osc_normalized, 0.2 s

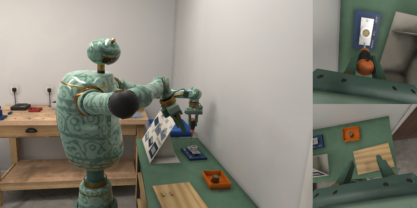R 438 -201 353, 46 12 -88, 25 -97 0, 59. L 567 364 199, 0 -4 -100, -99 -14 0, 32. Base. Camera 342 -1260 686, -2 98 -21, 100 2 4

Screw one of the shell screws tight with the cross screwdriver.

[0.000, 0.000, 0.000, 0.000, 0.000, 0.000, -0.06, 0.000, -0.001, 0.006, 0.003, 0.000, 0.112, 1.00, 0.000, 0.000, 0.000]
